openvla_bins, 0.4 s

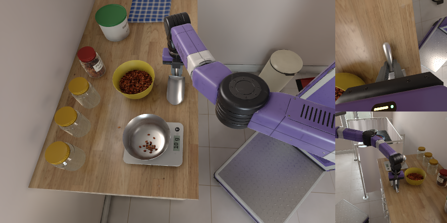R 41 -165 844, 4 43 90, 100 6 -7, 17. Camera 710, -5 -43 -90

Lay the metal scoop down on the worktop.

128 128 128 128 129 127 122
